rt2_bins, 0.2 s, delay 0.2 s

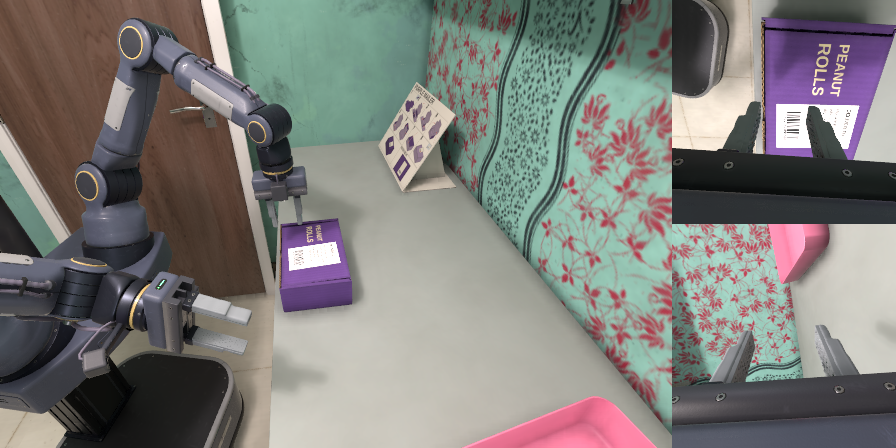R 542 -185 1003, 96 0 -28, -28 0 -96, 60. L 508 173 941, 3 1 -100, 97 22 3, 45. Base. Camera 737 -471 1402, -14 80 -58, 99 15 -4

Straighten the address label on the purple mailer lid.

0 128 128 128 128 128 128 116 90 127 130 128 131 113 115 128 128 128
